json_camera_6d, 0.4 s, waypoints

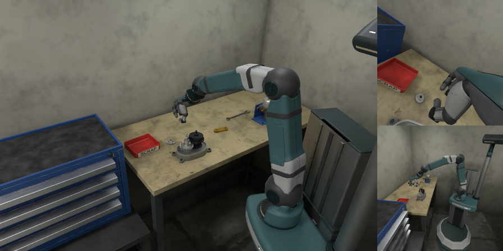R -44 -23 1266, -14 87 47, -47 -47 75, 14, tips 17 26 106, 17 67 108, 6 43 74. Base. Camera 759, 1 -86 -51
{"arm": {"position": [-0.044, -0.023, 1.266], "rotation": [-0.874, 0.115, -0.473, -0.466, -0.474, 0.747], "gripper": 0.014, "thumb": [0.017, 0.026, 0.106], "index": [0.017, 0.067, 0.108], "middle": [0.006, 0.043, 0.074]}, "base": [0.000, 0.000, 0.000]}

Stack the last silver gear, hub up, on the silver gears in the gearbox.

{"arm": {"position": [-0.083, 0.013, 1.311], "rotation": [-0.861, 0.120, -0.494, -0.487, -0.474, 0.734], "gripper": 0.014, "thumb": [0.017, 0.027, 0.107], "index": [0.017, 0.067, 0.107], "middle": [0.006, 0.044, 0.074]}, "base": [0.000, 0.000, 0.000]}
